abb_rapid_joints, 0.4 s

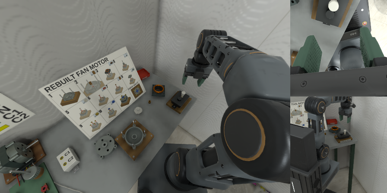R joints 7 -6 107 0 78 2, 400 -42 191, 0 0 -100, -16 -99 0, 62. Torso joints 350. Base. Camera 15 169 551, 62 2 -79, 4 -100 0
MoveAbsJ [6.9,-5.9,107.2,-0.1,78.5,2.3], vmax, fine, tool0;
g_MoveTo 61.6;
Set_torso [350.0];
Set_base [0.0,0.0,0.0];

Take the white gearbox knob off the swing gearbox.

MoveAbsJ [5.0,-4.2,116.4,0.0,67.5,6.6], vmax, fine, tool0;
g_MoveTo 34.1;
Set_base [0.2,0.0,0.0];
